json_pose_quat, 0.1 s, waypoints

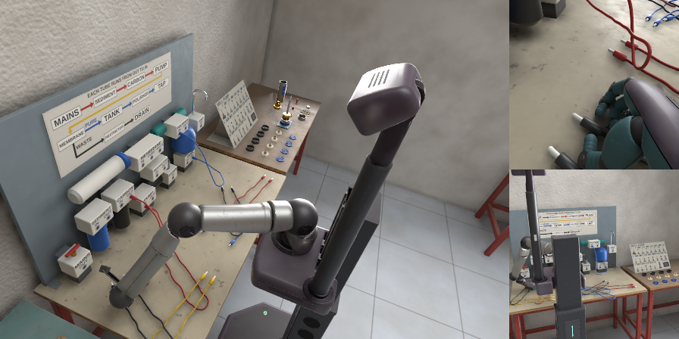R 590 199 -4, 49 -8 -87, -17 -99 0, 15, tips 18 26 106, 18 68 107, 6 44 74, -10 40 66, -21 39 59. Base. Camera 44 754 1161, 19 -76 -62, -93 -35 14
{"arm": {"position": [0.590, 0.199, -0.004], "rotation": [0.019, 0.962, -0.081, 0.259], "gripper": 0.015, "thumb": [0.018, 0.026, 0.106], "index": [0.018, 0.068, 0.107], "middle": [0.006, 0.044, 0.074], "ring": [-0.010, 0.040, 0.066], "little": [-0.021, 0.039, 0.059]}, "base": [0.000, 0.000, 0.000]}

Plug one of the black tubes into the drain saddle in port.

{"arm": {"position": [0.589, 0.200, -0.006], "rotation": [0.019, 0.963, -0.081, 0.257], "gripper": 0.009, "thumb": [0.017, 0.030, 0.107], "index": [0.017, 0.064, 0.108], "middle": [0.006, 0.044, 0.073]}, "base": [0.000, -0.001, 0.000]}
